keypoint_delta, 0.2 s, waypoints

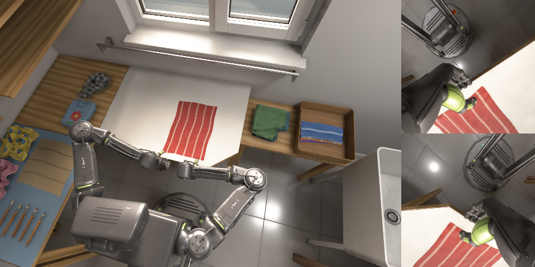R -93 1048 261, 19 64 74, -17 77 -62, 30, tips 15 24 124, 21 69 126, 4 70 125, -13 69 122, -28 72 109. L -282 1046 313, 20 64 74, 16 -77 62, 30, tips 15 -24 124, 21 -69 125, 4 -69 126, -12 -69 121, -28 -72 109. Base. Camera 1887, -6 92 39, 100 7 0

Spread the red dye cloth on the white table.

R500499499504480516496520484t500482500i500518500m500518500r500517500l500517500 L500500499504480516496520484t500518500i500482500m500482500r500485501l500483500
